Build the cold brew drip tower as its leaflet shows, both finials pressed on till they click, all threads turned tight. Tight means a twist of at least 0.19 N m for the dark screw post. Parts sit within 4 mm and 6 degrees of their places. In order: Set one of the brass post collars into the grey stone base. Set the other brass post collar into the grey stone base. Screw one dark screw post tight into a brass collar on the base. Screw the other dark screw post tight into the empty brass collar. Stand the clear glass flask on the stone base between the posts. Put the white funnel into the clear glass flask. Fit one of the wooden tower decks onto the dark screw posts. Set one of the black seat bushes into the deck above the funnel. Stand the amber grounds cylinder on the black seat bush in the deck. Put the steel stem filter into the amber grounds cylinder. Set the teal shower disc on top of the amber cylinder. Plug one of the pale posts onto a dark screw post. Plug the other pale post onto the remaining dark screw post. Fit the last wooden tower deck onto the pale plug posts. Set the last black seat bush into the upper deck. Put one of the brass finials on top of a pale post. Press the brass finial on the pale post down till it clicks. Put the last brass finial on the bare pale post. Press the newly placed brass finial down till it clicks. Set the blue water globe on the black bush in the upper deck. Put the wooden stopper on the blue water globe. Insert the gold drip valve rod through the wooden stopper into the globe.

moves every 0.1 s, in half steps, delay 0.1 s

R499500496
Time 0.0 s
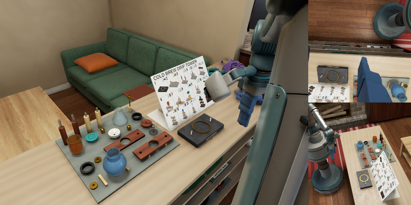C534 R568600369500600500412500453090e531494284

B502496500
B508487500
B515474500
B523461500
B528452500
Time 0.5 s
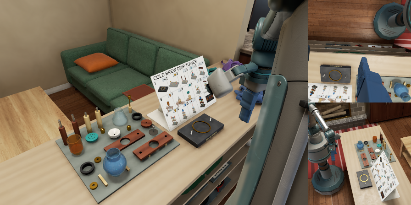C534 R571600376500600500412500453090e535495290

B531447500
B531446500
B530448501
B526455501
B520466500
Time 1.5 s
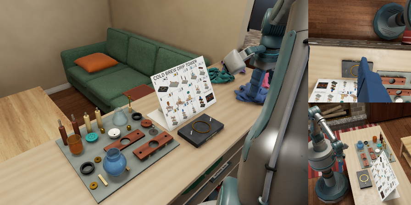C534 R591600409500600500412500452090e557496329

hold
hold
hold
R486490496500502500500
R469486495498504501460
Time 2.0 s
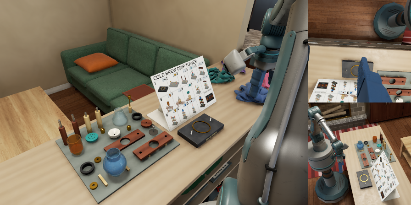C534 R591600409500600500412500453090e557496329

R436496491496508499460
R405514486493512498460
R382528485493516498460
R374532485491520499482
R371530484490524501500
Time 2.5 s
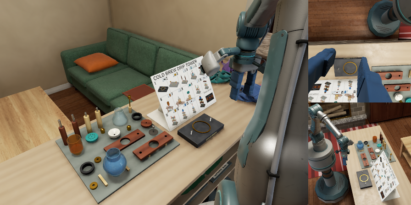C534 R570603408501600495408499462050e551495328

R371530484488526502500
R371530484488526502500
R369532483486528502500
R369532483486528502500
R367530483487530504500
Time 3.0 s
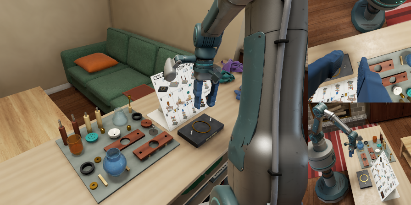C534 R537611405499599483401497485035e541497333

R367530485485530507500
R367528485485532507500
R367528485485532507500
R367528485486532509500
R366528486486530509500
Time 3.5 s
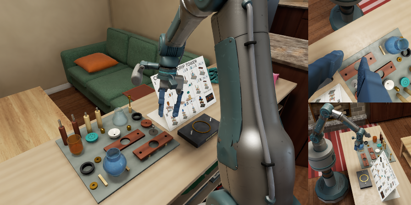C534 R504620402491596472401494512035e530502342

R366526486488530510500
R366524486488530510500
R366524488488530510500
R366524488491528511500
R364524488491526511500
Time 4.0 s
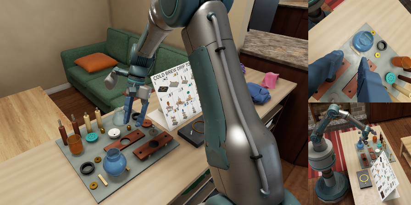C534 R470627399477591466408491538035e517510349

R366524488493524511500
R369530491493522511500
R382552491495520510500
R401578493494516508500
R438602496496512508500
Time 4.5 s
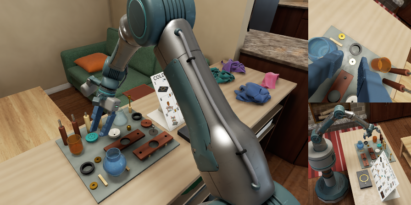C534 R438637397465587466417488555035e502520354

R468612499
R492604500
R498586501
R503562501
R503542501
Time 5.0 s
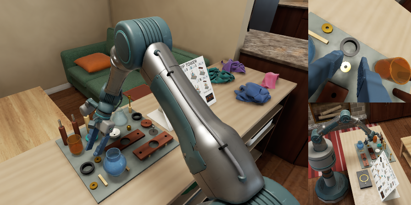C534 R431662396461586466420487558035e493536363

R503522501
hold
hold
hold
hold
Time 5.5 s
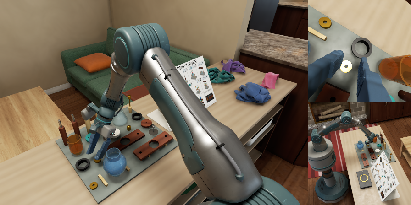C534 R431667397461586467420486558035e492540365

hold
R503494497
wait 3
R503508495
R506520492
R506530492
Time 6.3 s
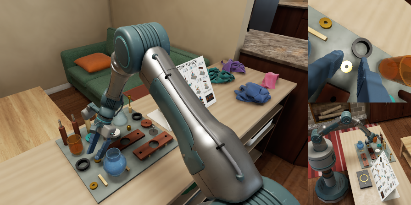C534 R431667396461586467420486558035e492540365

R503532497
R502528499
R502522499
R502510499
R503504497500502500488
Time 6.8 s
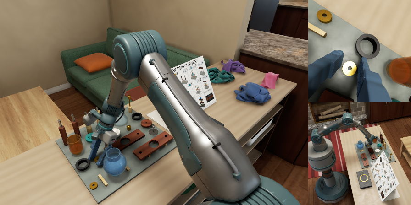C534 R432675396461586466420486558035e490544367

R503504495
R505504494
hold
hold
hold
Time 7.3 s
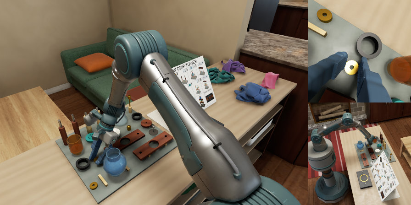C534 R432675396460586467420486559026e491544367

R503482495499498498494
R507458496
R513422502502500499500
R529402506502502499500
R553398517500504500500
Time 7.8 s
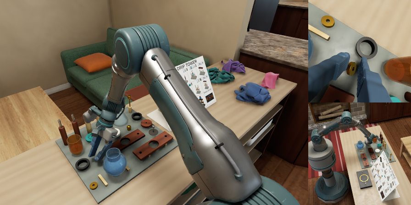C534 R433667396461586467420486558020e493539364

R558426517
R535466512
hold
R497500499500500500503
hold
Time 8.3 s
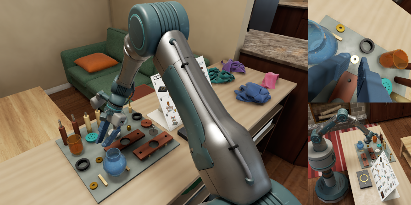C534 R442653399460586468421486560020e501528361

hold
R503494495500478500500
R504494492500454500500
R503502491500436500500
R505512490500426500500
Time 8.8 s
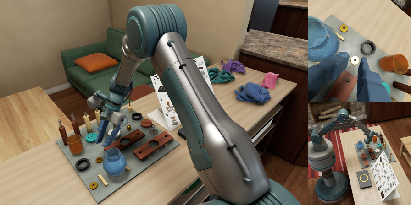C534 R442652398465586462413486548023e499530362

R508518491500420500500
R508516493500420500500
R508514493500420500500
R508514493500420500500
R508514493500420500500
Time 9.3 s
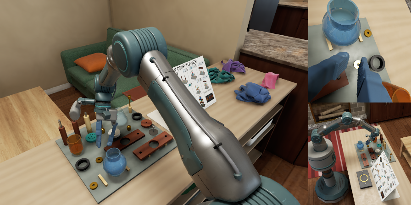C534 R444656397497586449403486482023e489543366

R507512496500420500500
R507512496500420500500
R508512498502420499500
R507512496502420499500
R505510496502420499511
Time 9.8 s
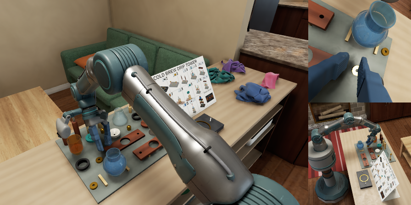C534 R445660396531586460439486422023e478552361

R503510497499420498500
R503510497499420498500
R501512496500420500500
R501512496501420502500
R501514496503420501500
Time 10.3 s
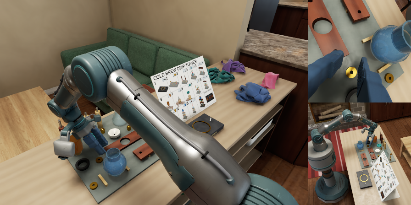C534 R445664395551586490505486401034e470549352

R501518496502426499500
R499522496500448500500
R500526500500474500500
R503518501500492500500
R502506499500498500500
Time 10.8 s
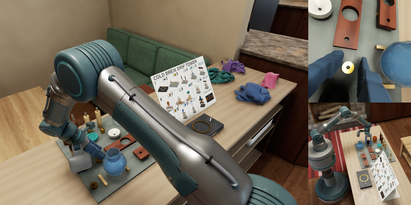C534 R445668394549586517554486417034e467544344

hold
hold
R504508499
R503518501
R503524501
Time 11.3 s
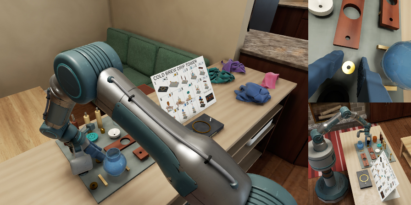C534 R445671394548586518555486418034e466545344

R503518501
R504510499
R502504499501500502489
hold
R503502501
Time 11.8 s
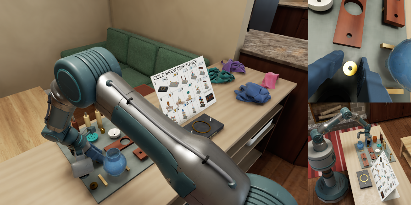C534 R445675395548586518555487418034e465548345

R503500501
hold
R503500501500500500491
hold
hold
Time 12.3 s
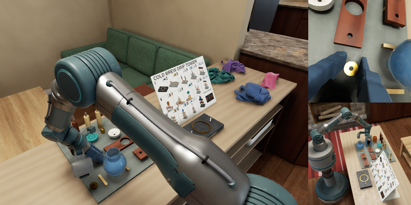C534 R444675395548586518555486418028e465548345

R504478501
R509452501
R530424509
R556416518
R588436533500498500500
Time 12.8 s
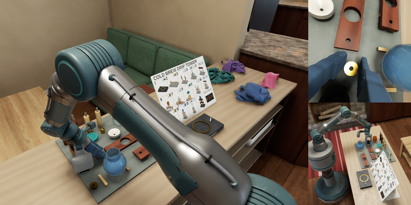C534 R446667396548586518556487418028e469542344

R612466544499496498500
R624486549499494498500
R627492550
R628494548502494499500
R631496549502492499500
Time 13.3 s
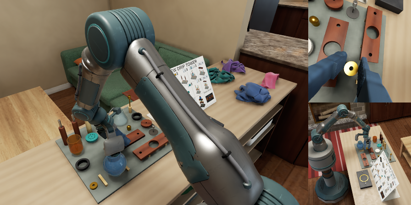C534 R473658407547586519558486420028e485528349

R630496547502492499500
R628496548502494499500
R628494548502494499500
R628494548501494497500
R630494545501494497500
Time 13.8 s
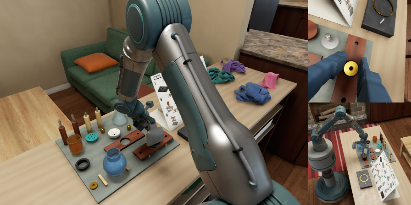C534 R506658418545586523563487424028e503522357

R629496543
R625496543502498499500
R618496541
R601496535
R582498529
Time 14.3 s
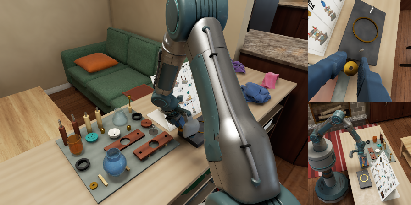C534 R538657429545586524566487426028e522521363

R549510516
R521520508
R503516501
hold
hold
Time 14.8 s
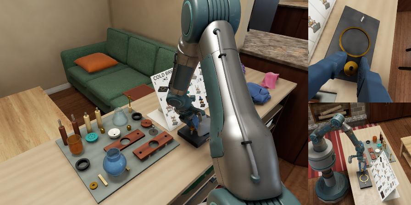C534 R550661434545586525565487425028e529524368

hold
R501498497
hold
R499500498
R497502497
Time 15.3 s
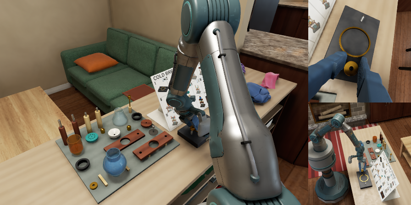C534 R550661433545586525565487425028e529524368

R495504497
R495506497
R497506499
R499506498
R499506498
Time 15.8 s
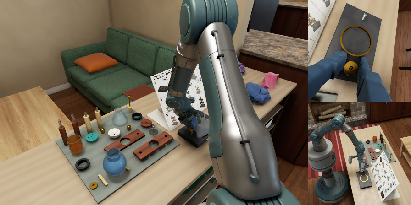C534 R550663434545586525565487425028e528525369

R499508498500498500500
R499508498
R499508496
R499508496
R499508498
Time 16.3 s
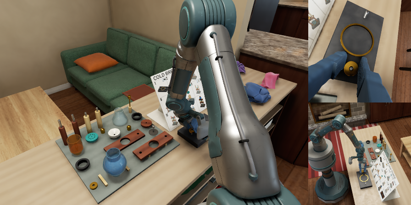C534 R550665434545586525566487426028e528527370

R499506498
R499506498
R499506498
R499508498
R499508498
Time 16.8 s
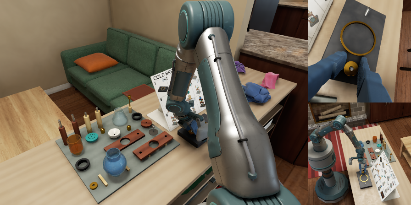C534 R550668434545586525566487426028e528529371

R499508496
R499504498
hold
hold
hold
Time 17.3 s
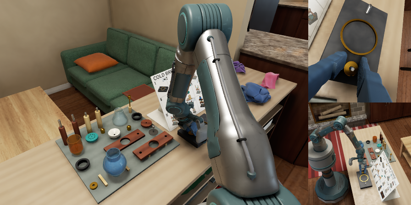C534 R550670434545586525566487426028e527530372

R499498498500500500510
R501498497500500500506
hold
hold
hold
hold
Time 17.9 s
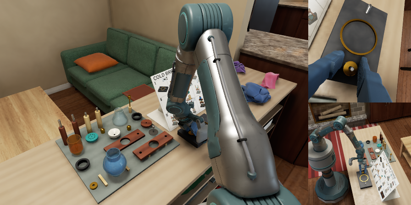C534 R550670434545586525566487426033e528530372

R501496497
R501492496
R492478488
R476466478
R447460458
R419460442
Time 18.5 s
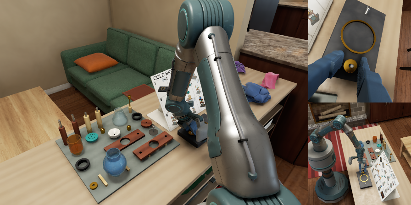C534 R548666432545586525566487426034e527527370

R400458429
R394458424
R394458424
R394458424
R393456425
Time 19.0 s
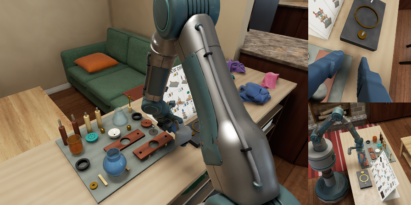C534 R524656416545586525566487426034e513517356

R392458423498498501500
R392458423
R394458424498498501500
R393456425
R393458425498498501500
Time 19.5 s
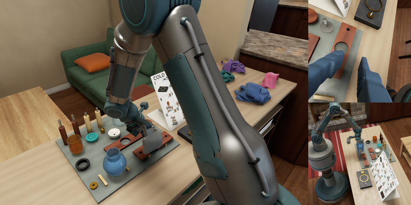C534 R496645397545585526567487427034e500510340

R393460425
R393464425498498501500
R392480423
R392500423498498501500
R400534429
